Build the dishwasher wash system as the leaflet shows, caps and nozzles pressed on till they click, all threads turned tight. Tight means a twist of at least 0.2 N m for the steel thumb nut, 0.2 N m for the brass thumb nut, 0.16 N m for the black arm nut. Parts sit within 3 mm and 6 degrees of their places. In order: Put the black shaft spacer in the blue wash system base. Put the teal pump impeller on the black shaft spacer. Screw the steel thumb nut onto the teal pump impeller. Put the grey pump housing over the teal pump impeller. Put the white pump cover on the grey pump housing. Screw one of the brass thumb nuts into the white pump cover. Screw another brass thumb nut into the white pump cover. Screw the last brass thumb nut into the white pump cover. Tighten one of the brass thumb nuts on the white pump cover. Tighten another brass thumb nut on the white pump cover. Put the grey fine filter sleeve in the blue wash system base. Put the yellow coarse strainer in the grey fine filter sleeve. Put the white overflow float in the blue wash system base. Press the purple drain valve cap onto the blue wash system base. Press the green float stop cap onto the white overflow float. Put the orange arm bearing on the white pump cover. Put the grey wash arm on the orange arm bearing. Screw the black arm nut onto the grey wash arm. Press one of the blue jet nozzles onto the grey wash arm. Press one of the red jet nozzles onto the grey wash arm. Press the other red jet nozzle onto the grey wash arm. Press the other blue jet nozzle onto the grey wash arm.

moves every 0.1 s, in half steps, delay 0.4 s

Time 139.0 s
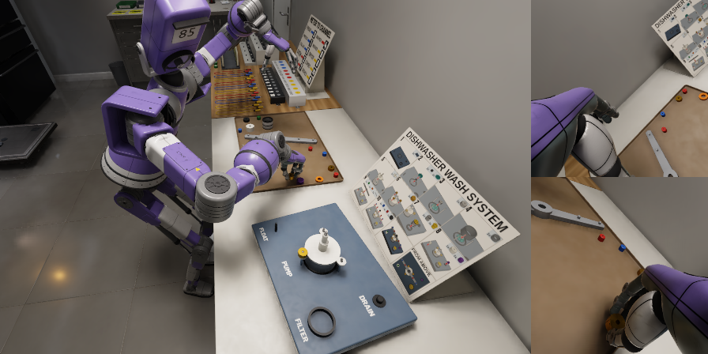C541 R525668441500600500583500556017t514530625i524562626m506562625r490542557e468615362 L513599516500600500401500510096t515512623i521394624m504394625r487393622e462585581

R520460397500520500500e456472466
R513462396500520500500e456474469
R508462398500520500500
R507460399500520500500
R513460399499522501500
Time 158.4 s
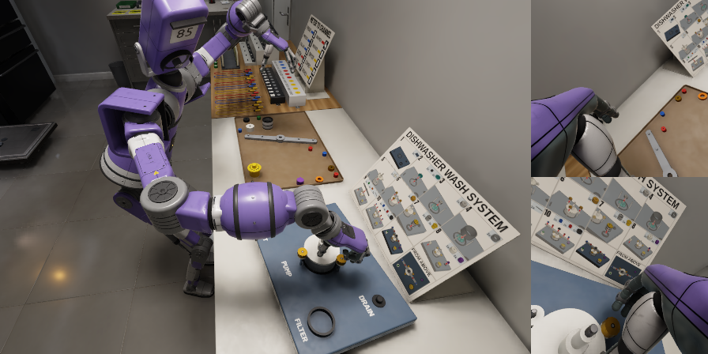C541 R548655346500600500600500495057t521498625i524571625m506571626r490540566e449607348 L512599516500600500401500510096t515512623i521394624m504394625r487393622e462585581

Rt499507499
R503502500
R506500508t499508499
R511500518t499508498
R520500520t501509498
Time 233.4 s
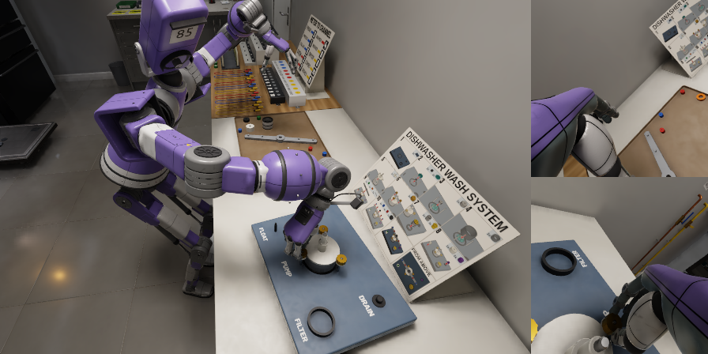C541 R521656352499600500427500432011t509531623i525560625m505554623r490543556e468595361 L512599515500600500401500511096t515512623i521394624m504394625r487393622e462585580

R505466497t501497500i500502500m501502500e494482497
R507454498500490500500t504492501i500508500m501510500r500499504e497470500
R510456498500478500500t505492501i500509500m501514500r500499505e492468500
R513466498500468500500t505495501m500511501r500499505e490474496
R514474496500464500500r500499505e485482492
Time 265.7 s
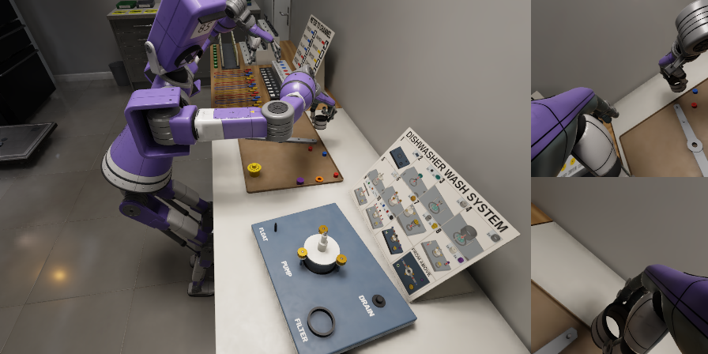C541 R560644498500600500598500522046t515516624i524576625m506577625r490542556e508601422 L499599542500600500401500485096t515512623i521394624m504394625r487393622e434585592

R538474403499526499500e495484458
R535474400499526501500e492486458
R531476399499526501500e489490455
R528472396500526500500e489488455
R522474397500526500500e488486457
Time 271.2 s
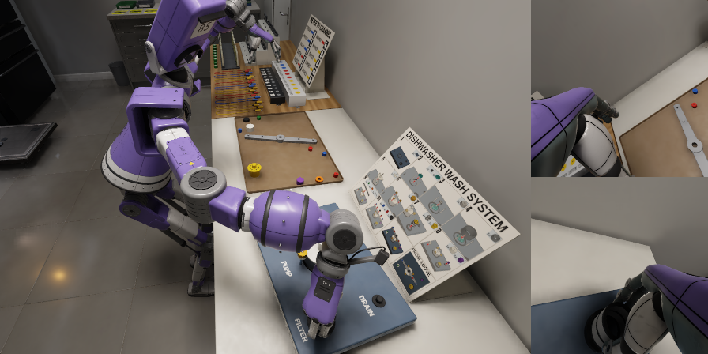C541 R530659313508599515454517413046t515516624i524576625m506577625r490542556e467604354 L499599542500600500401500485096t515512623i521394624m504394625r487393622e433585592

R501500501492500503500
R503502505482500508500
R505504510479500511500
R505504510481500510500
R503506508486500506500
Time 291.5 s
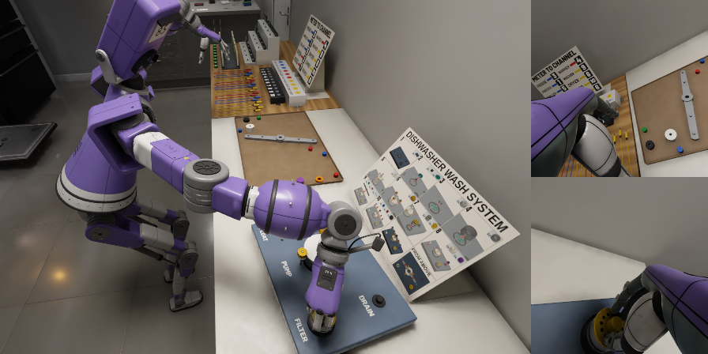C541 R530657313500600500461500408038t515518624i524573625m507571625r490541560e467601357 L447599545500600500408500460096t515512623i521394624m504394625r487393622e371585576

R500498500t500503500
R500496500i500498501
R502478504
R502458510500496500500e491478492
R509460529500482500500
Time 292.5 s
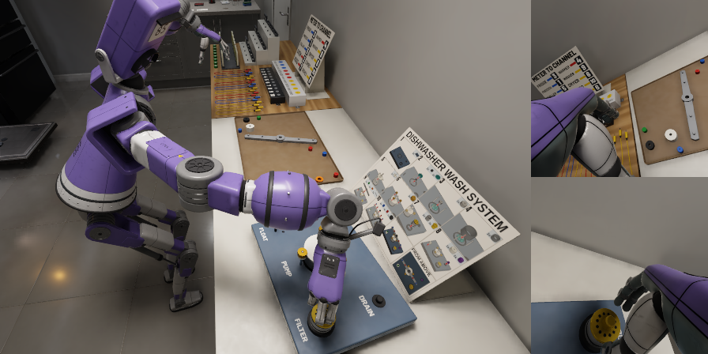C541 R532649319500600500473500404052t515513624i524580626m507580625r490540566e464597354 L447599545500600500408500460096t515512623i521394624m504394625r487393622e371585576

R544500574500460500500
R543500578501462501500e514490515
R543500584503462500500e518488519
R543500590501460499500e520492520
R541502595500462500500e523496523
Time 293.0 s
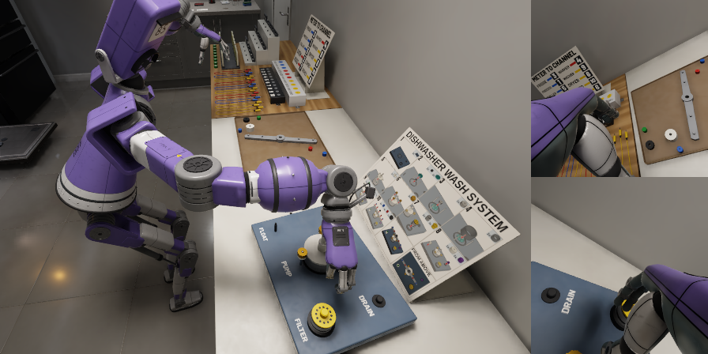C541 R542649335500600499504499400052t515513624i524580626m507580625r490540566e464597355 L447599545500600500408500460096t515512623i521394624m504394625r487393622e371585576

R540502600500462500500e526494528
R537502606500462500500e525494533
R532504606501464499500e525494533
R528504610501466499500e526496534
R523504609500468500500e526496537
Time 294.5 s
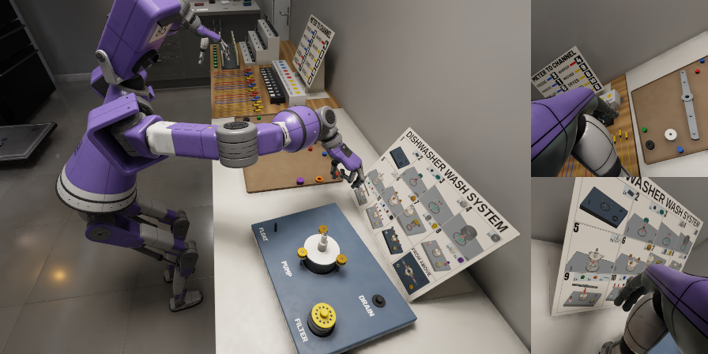C541 R563651418500600500585500447052t515513624i524580626m507580625r490540566e482592383 L447599545500600500408500460096t515512623i521394624m504394625r487393622e371585576

R472504609500472500500e509494551
R471504608501472501500e506498548
R466504604501472501500e507500552
R462504603500472500500e504500549
R456504603501472499500e503502548
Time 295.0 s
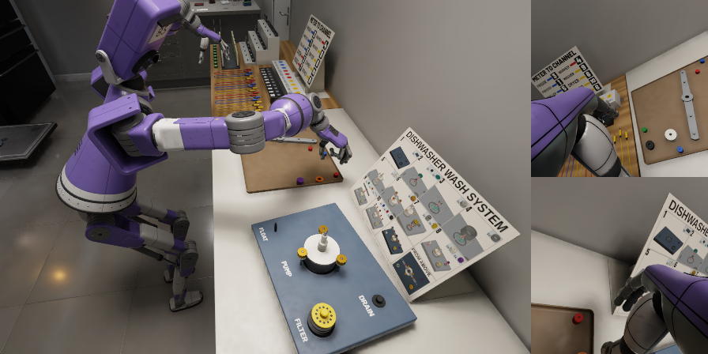C541 R558652451500600499597499474052t515513624i524580626m507580625r490540566e487592399 L447599545500600500408500460096t515512623i521394624m504394625r487393622e371585576

R452504602500472500500e500502548
R449504599500470500500e499500550
R444506595500470500500e497502546
R440504594501470501500e496500547
R436504593501468501500
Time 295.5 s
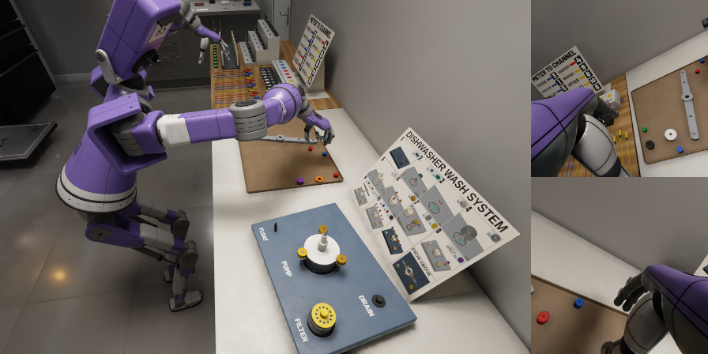C541 R547653480500600500600500500052t515513624i524580626m507580625r490540566e488592413 L447599545500600500408500460096t515512623i521394624m504394625r487393622e371585576

R433502587501466499500
R428504586500464500500
R427504582500464500500e490498542
R424506577501464501500
R420504571501462501500
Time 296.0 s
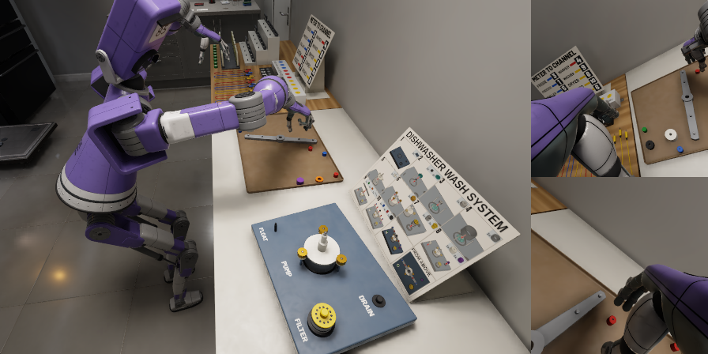C541 R532654503500600500597500526052t515513624i524580626m507580625r490540566e487593423 L447599545500600500408500460096t515512623i521394624m504394625r487393622e371585576

R424506564500464500500
R453502538500478500500
R481500515
hold
hold
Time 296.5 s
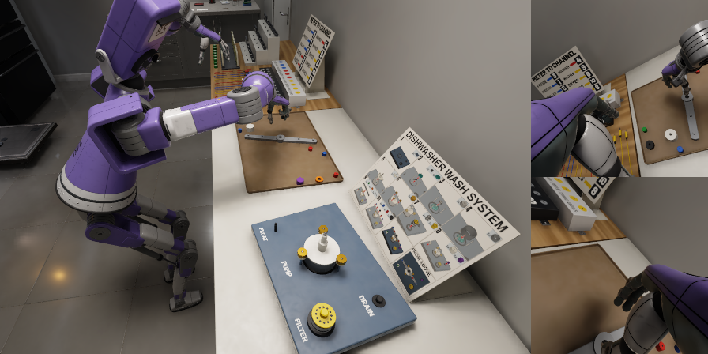C541 R510656525500600500580500560052t515513624i524580626m507580625r490540566e484594436 L447599545500600500408500460096t515512623i521394624m504394625r487393622e371585576

hold
R500500500
R486502509500492500500e497494506
R458502529500476500500
R432502544500466500500
R425504545500462500500
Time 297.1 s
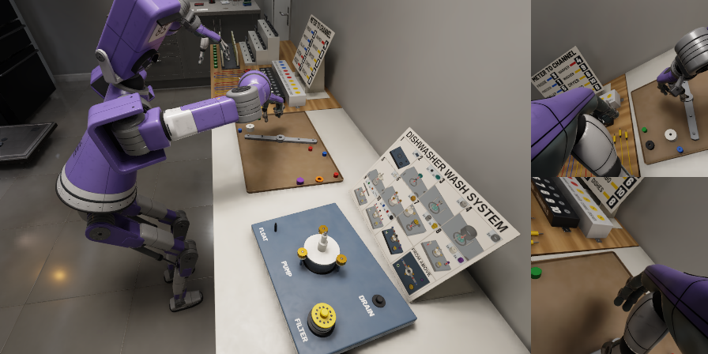C541 R507656527500600500578500563052t515513624i524580626m507580625r490540566e484595437 L447599545500600500408500460096t515512623i521394624m504394625r487393622e371585576

R429506541500460500500
R435506533500462500500e492506517
R443510524501468501500e494504516
R461520516501476501500
R476524508500486500500
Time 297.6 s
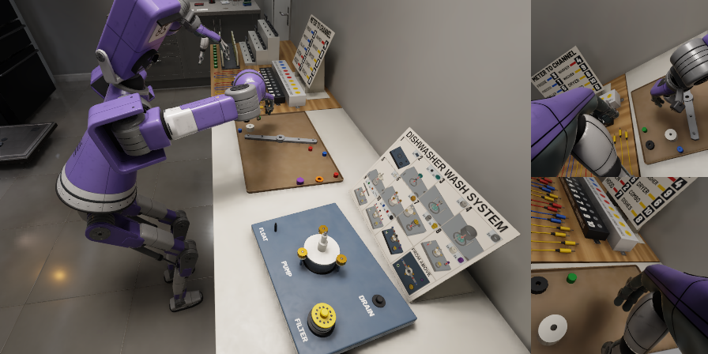C541 R493656536500600500559500581052t515513624i524580626m507580625r490540566e482596442 L447599545500600500408500460096t515512623i521394624m504394625r487393622e371585576

R489516503500494500500
hold
hold
hold
R499530499
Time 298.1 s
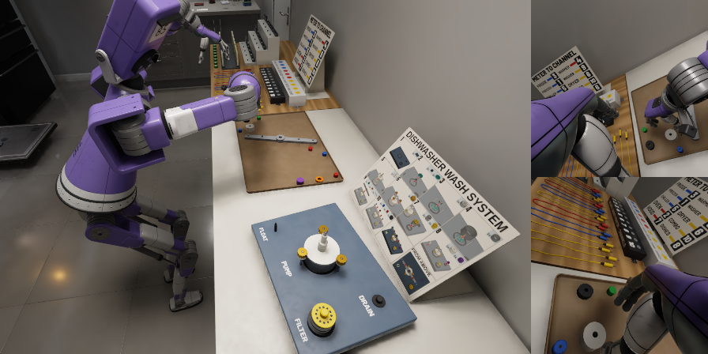C541 R482661541500600500539500592052t515513624i524580626m507580625r490540566e481598445 L447599545500600500408500460096t515512623i521394624m504394625r487393622e371585576

R496560499
R496564499
R499552499
R499540499e497516503
R500528500
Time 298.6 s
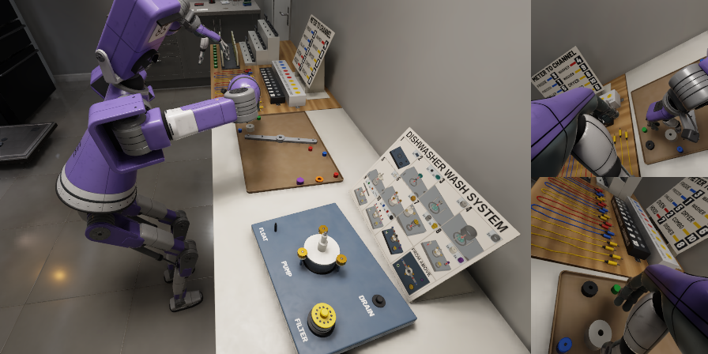C541 R482665541500600500539500592052t515513624i524580626m507580625r490540566e481599445 L447599545500600500408500460096t515512623i521394624m504394625r487393622e371585576

R500512500
hold
R500500500
hold
Rt500503500i500497500m500497500
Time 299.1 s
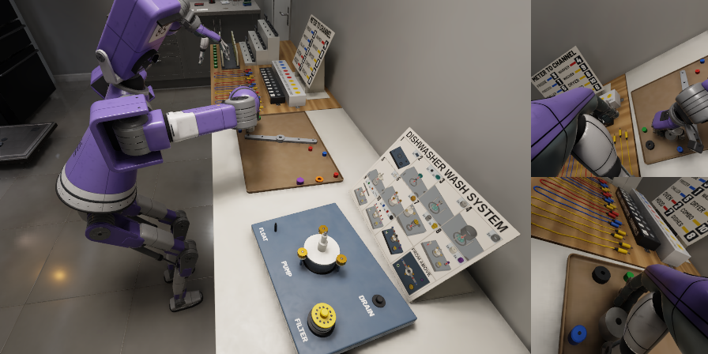C541 R481677541500600500539500592052t515513624i524580626m507580625r490540566e480607446 L447599545500600500408500460096t515512623i521394624m504394625r487393622e371585576

Rt500505500i500495500m500495500
Ri500495500
Rt500504500i500495500m500495500
Rt500503500i500495500m500495500
Rt500503500i500495500m500495500
Rt499503500i500494500m500495500
Rt499504500i500494500m500495500
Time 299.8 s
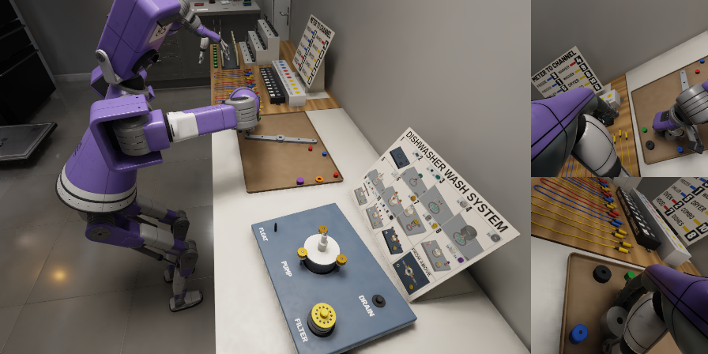C541 R481677541500600500539500592043t515518624i524576626m507576625r490540566e480607446 L447599545500600500408500460096t515512623i521394624m504394625r487393622e371585576

Rt500501500i500499500m499500500
Rt501506499i500498499m500499499r500500499
R500500500t502511498i499497499m500497499r500500497
Rt501512498i499495499m500495499
Rt501512498i499493499m500494499r500500497
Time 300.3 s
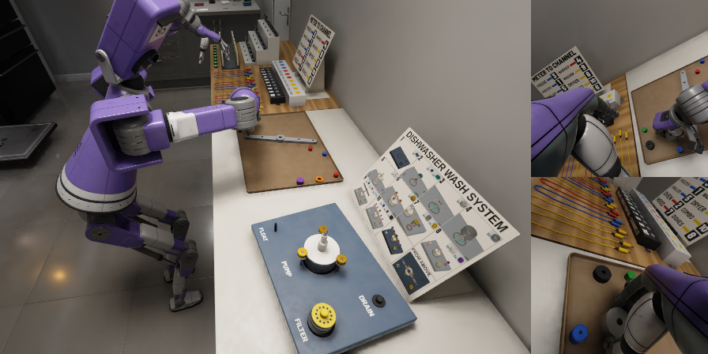C541 R481677541500600500539500592035t515519624i524569626m507570625r490540566e480607446 L447599545500600500408500460096t515512623i521394624m504394625r487393622e371585576

Ri499492498m500493498r500500497
hold
R500496500r500500497
R501488499
R503474484i499494499m499495499r500501497
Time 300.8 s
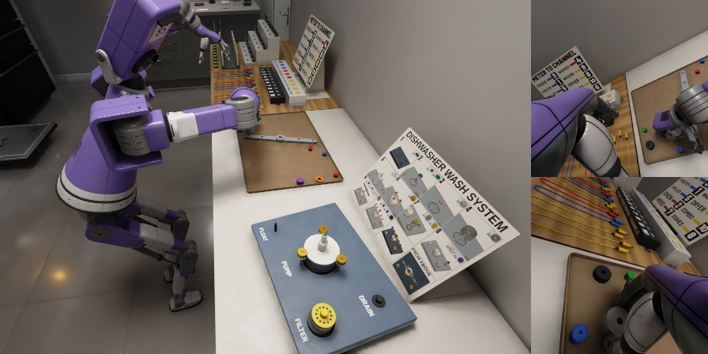C541 R481677541500600500539500592033t515521624i524569626m506570625r490540562e480607446 L447599545500600500408500460096t515512623i521394624m504394625r487393622e371585576

R505466467500502500500
R512464441500506500500
R519464418500508500500t501512498m500495498r500501499e528466420
R520466405500508500500e526466408
R521466398499510501500e520470405
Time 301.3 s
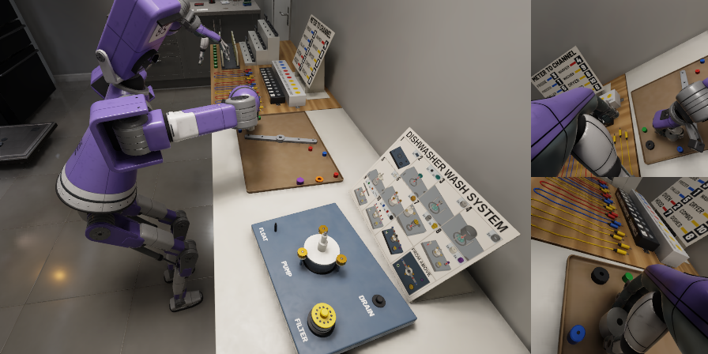C541 R481674540500600500539500592033t515521624i524569625m506569625r490540559e481605445 L447599545500600500408500460096t515512623i521394624m504394625r487393622e371585576

R521468398499510501500r500501499e513472404
R520466400499508501500e506470401
R521466398499508501500
R521468398499510501500
R522466397497510500500
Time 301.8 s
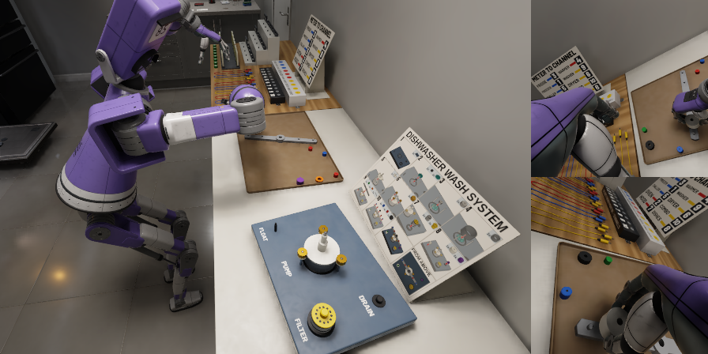C541 R486664518501600501546499589033t515521624i523569626m506569625r490542557e487597424 L447599545500600500408500460096t515512623i521394624m504394625r487393622e371585576

R523468400497508500500e479482401
R526468402499508501500e469482403 Le500500500
R527468401499510501500
R524470401499510501500
R520476405499508501500
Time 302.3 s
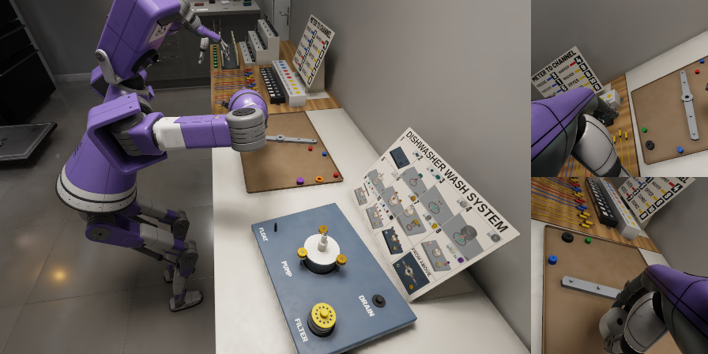C541 R492654488501600501554499584033t515521624i523569626m506569625r490543556e485591391 L447599545500600500408500460096t515512623i521394624m504394625r487393622e371585576

R513496423499506501500
R507510442
R503512470497502500500
hold
R500500500
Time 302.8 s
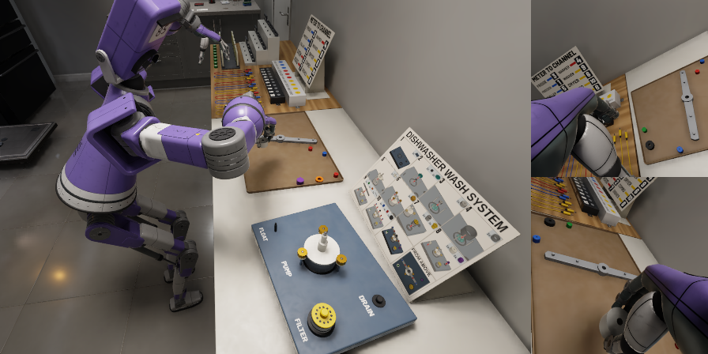C541 R497647465500600501560499580033t515521624i523569626m506569625r490543556e476591370 L447599545500600500408500460096t515512623i521394624m504394625r487393622e371585576

hold
hold
hold
B500499499
B500495495
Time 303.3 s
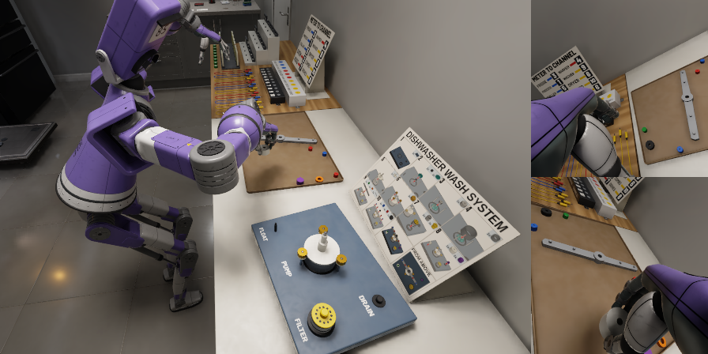C541 R498648457500600500561500579033t515521624i523569626m506569625r490543556e472593363 L447599545500600500408500460096t515512623i521394624m504394625r487393622e371585576

B499489490
B499482486
Rt500512498 B498477482
B497473478
B497470474
B497467472
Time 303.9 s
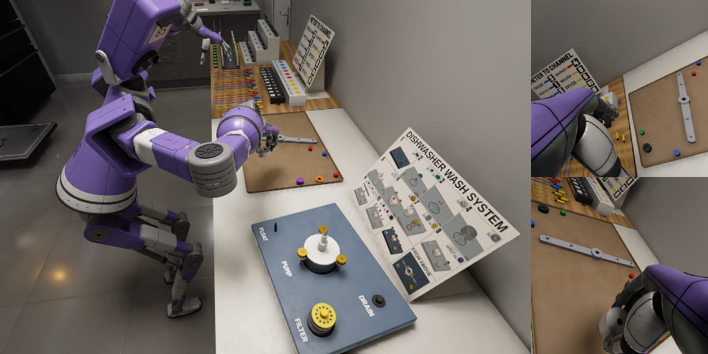C541 R499648452500600499563501578033t515521624i523569626m506569625r490543556e471593360 L450599541500600500408500462096t515512623i521394624m504394625r487393622e373585574

B497464470
B497464470
B496465471
B496467472
B497469474
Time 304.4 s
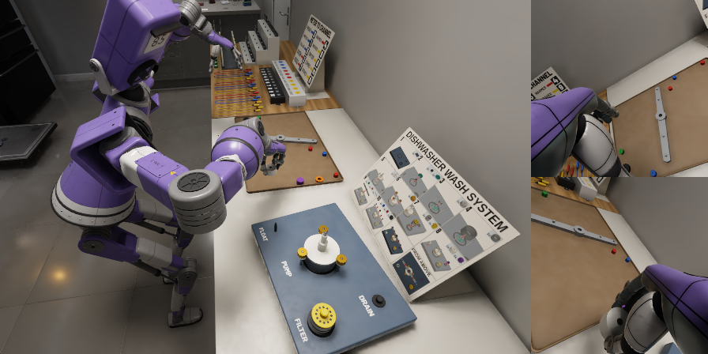C541 R504648421500600499571500571033t515521624i523569626m506569625r490543556e466593332 L464599515500600500404500472096t515512623i521394624m504394625r487393622e393585555

B498472476
B498476480
B498481484
B499487489
B499493494
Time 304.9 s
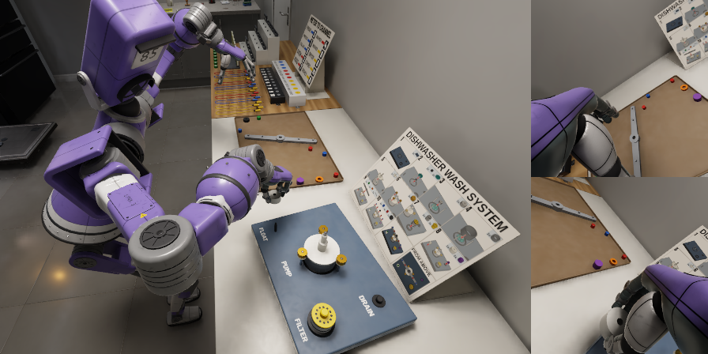C541 R506648391500600500578500563033t515521624i523569626m506569625r490543556e459593306 L476599488500600500402500482096t515512623i521394624m504394625r487393622e408585536

hold
hold
hold
hold
hold
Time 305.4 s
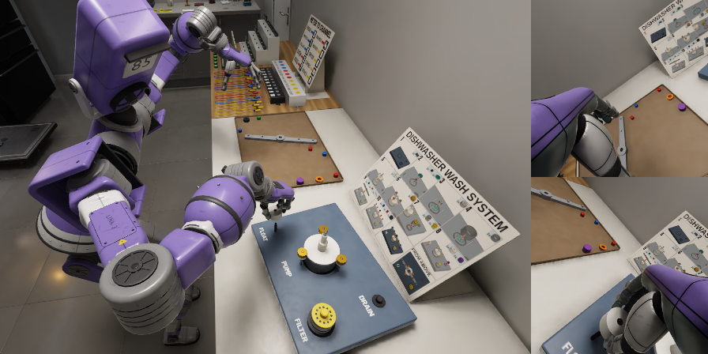C541 R505649380500600500580500560033t515521624i523569626m506569625r490543556e455593297 L479599478500600500401500485096t515512623i521394624m504394625r487393622e413585528

R503520500
R504540501
R503544500
R500534500
R500522500
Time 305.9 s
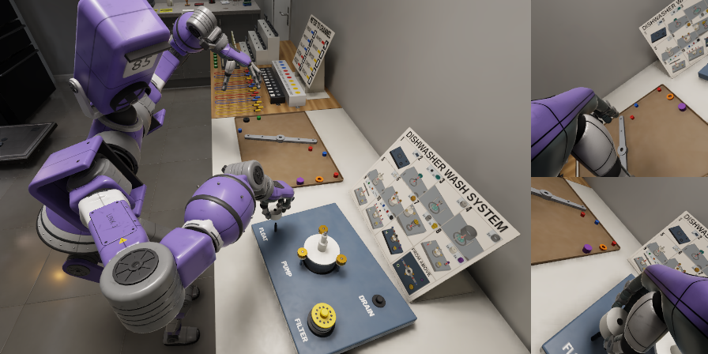C541 R506650381500600500580500560033t515521624i523569626m506569625r490543556e456594297 L479599479500600500401500485096t515512623i521394624m504394625r487393622e413585529

R500514500
R500510500
R500510500
hold
hold
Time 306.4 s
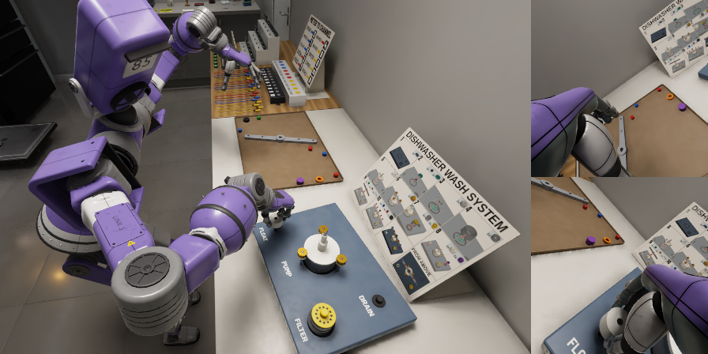C541 R506658381500600500580501560033t515521624i523569626m506569625r490543556e457597298 L479599479500600500401500485096t515512623i521394624m504394625r487393622e413585529

hold
R500510500
R500520500
R500526500
R499526499
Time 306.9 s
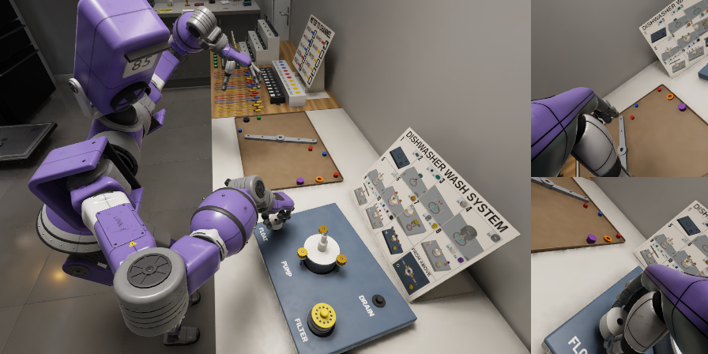C541 R506659381500600500580500560033t515521624i523569626m506569625r490543556e457597298 L479599479500600500401500485096t515512623i521394624m504394625r487393622e413585529

R499524499
R499524499
R500518500
R501510499
hold
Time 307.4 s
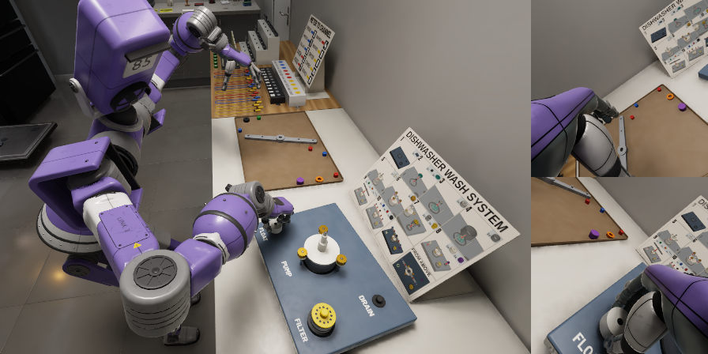C541 R506665381500600500580500560033t515521624i523569626m506570625r490543556e458600298 L479599479500600500401500485096t515512623i521394624m504394625r487393622e413585529

hold
R500502500t501509499i499494499m501496499
Rt500503500i500498500m500499500
Rt500499500i500501500m500501500
Rt500499500i500502500
Rt500498500i500502500m500502500
Rt500498500i500502500m500502500
Rt500495500i500507500m500506500r500499502
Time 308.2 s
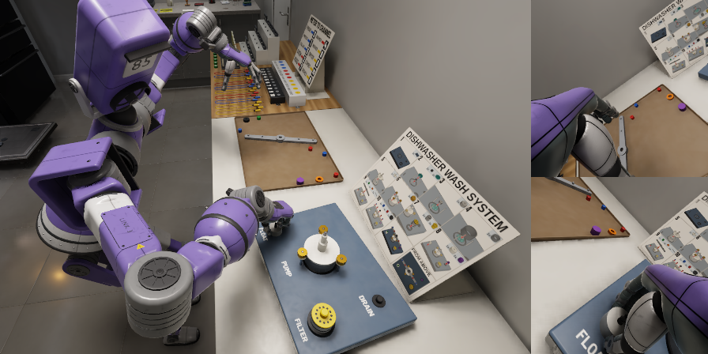C541 R506668381500600500580500560035t515520625i524570626m506570625r490543556e458601299 L479599479500600500401500485096t515512623i521394624m504394625r487393622e413585529

Rt500494500i500509500m500508500r500499505
R500498500r500499505
Ri500503499r500499506
Rr500499505
Rr500499504
hold
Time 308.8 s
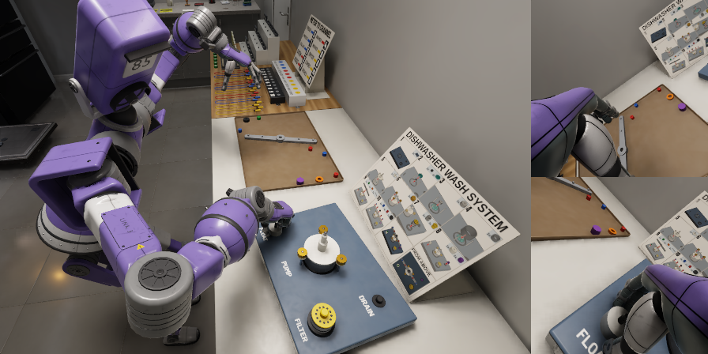C541 R506668381500600500580501560049t515514625i524579626m506578625r490542559e458601299 L479599479500600500401500485096t515512623i521394624m504394625r487393622e413585529

hold
R500494500e500490500
R500476500
R502458507
R510446528500504500500
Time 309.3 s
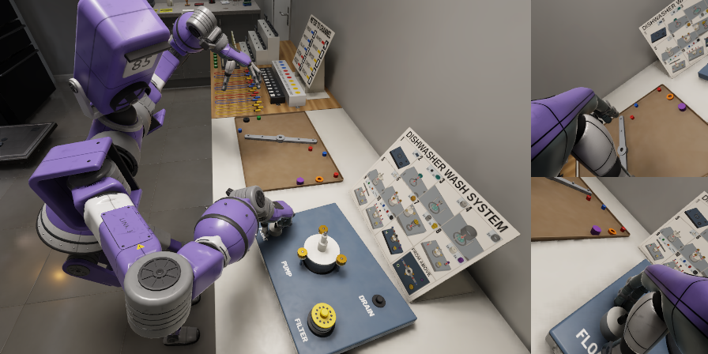C541 R506668381500600500580500560052t515513625i524580625m506580625r490540566e458601299 L479599479500600500401500485096t515512623i521394624m504394625r487393622e413585529

R523446553500508500500
R533468575500512500500e563474567
R538492590500514500500e571482582
R540504600500516500500e574492601
R539506597500516500500e564500603
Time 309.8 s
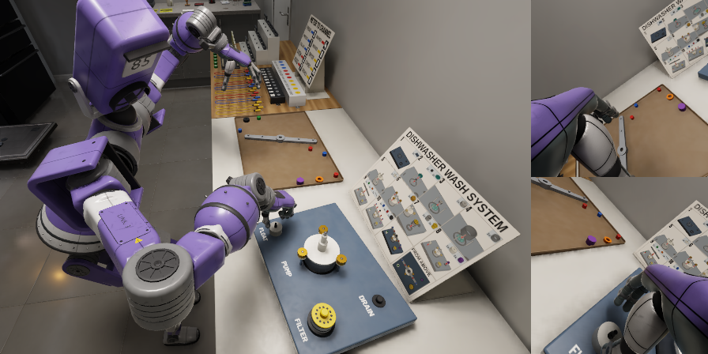C541 R508658385500600500581500559052t515513625i524580625m506580625r490540566e459597300 L479599479500600500401500485096t515512623i521394624m504394625r487393622e413585529

R541504598501516499500e554500605
R539506597500514497500
R539504597500514497500
R539506594501516499500
R538510593501516499500e519510605
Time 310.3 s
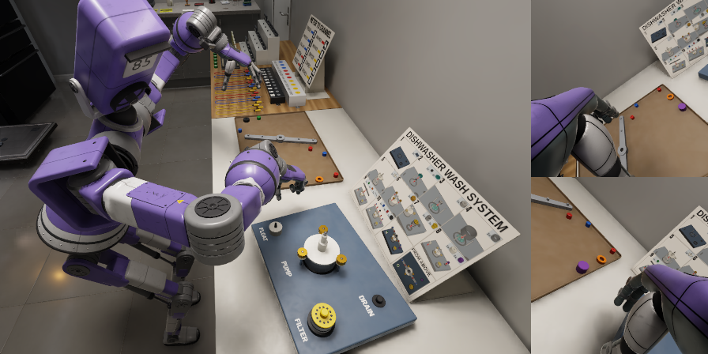C541 R519657412499600500589501546052t515513625i524580625m506580625r490540566e480593328 L479599479500600500401500485096t515512623i521394624m504394625r487393622e413585528

R535512587501514499500e512512604
R529516569500510497500e505518585
R521520548500508497500e499516558
R513516525
hold
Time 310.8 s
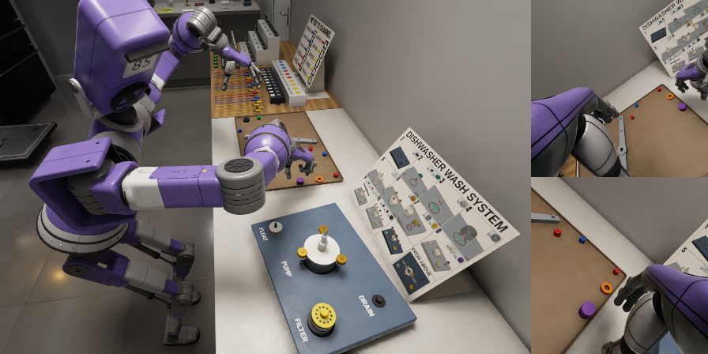C541 R529659437499600500594501533052t515513625i524580625m506580625r490540566e487596357 L479599479500600500401500485096t515512623i521394624m504394625r487393622e413585528

hold
hold
R501530499t500503500i500497500m500497500
R500558500t500505500i500495500m500495500
R500562500t500505500m500495500
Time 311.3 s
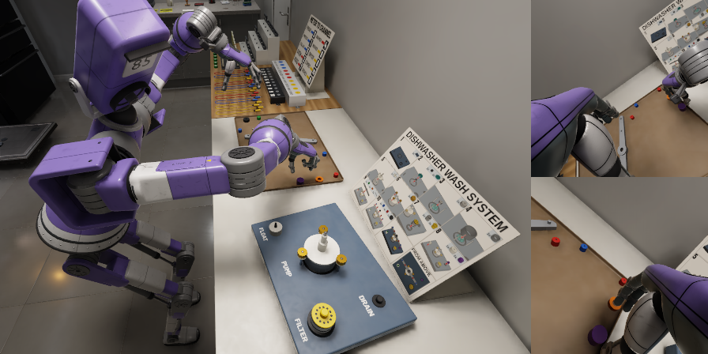C541 R532662444500600499596500530052t515513625i524580625m506580625r490540566e487598365 L479599479500600500401500485096t515512623i521394624m504394625r487393622e413585529

R500550500t500505500i500496500m500496500
R500538500t501507499i500497500m500497499
R500526500t500501500i500499500m500499500
R500514500t501507499i500497500m500496499
Rt500498500i500500501m500501500
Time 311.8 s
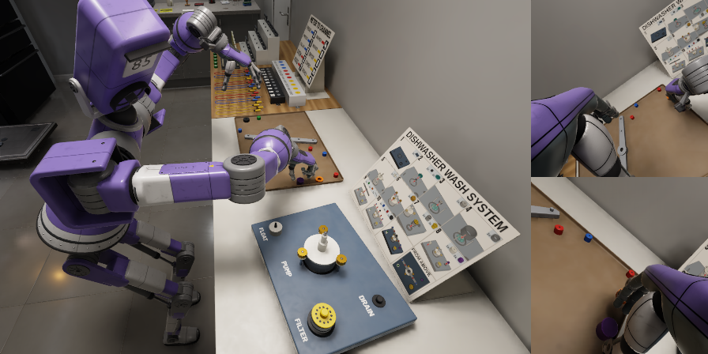C541 R532673444500600499595500530042t515518625i524575625m506575625r490540566e487605366 L479599479500600500401500485096t515512623i521394624m504394625r487393622e413585529

hold
Ri500501500m500502501
Rt500502500i500495499m500498500
Rt500504500i500493499m500496500
Rt500505500i500495500m500495500
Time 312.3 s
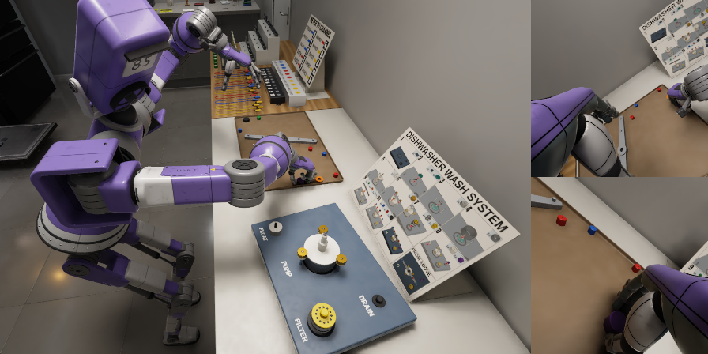C541 R532677444500600500595500530035t515522624i524573626m506573625r490540566e486608367 L479599479500600500401500485096t515512623i521394624m504394625r487393622e413585529

Rt500504500i500496500m500496500
Rt500503500i500496500m500496500
Rt500503500i500495500m500495500
Rt500504500i500495500
Rt500499500i500501500m500495500
